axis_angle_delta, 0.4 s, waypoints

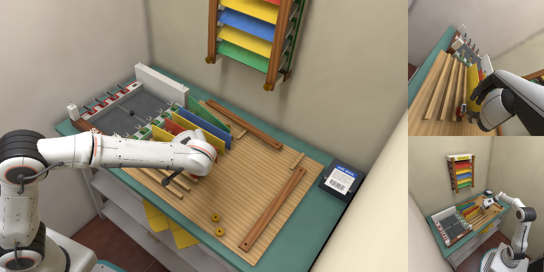R 547 -293 117, 33 -10 -94, 60 79 13, 27, tips 21 42 176, 34 91 178, 9 91 178, -14 57 94, -30 55 85. Base. Camera -129 -638 1034, 64 28 -72, 42 -91 2

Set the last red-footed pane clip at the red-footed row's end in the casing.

position: 0.0 0.0 -3.9; rotation: 0.01 0.05 1.00 1.9; gripper: 2.6; thumb: 0.0 0.1 0.0; ring: 0.0 0.0 0.0; little: 0.1 0.0 0.0
